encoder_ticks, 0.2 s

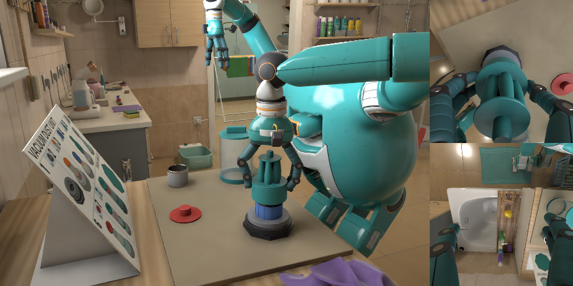R joints 37 134 23 107 -37 104 129, 319 -302 336, 0 0 -100, 0 100 0, 126, tips 0 -75 146, 12 74 147, -12 74 147. L joints 131 88 -97 115 -71 83 24, 453 278 123, 1 0 -100, 89 -46 1, 68, tips 0 44 145, 12 -41 147, -12 -41 147. Torso joints 401. Base. Camera 814 835 417, -37 -88 -30, -92 40 -3
2472,3578,2305,3271,1629,3227,3521,126,0,-75,146,12,74,147,-12,74,147,3533,3052,942,3356,1235,2997,2318,68,0,44,145,12,-41,147,-12,-41,147,401,0,0,2048

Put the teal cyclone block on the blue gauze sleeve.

2472,3577,2305,3271,1629,3227,3521,126,0,-75,146,12,74,147,-12,74,147,3519,3051,939,3362,1223,2981,2321,53,0,25,142,12,-26,145,-12,-25,145,401,0,0,2048
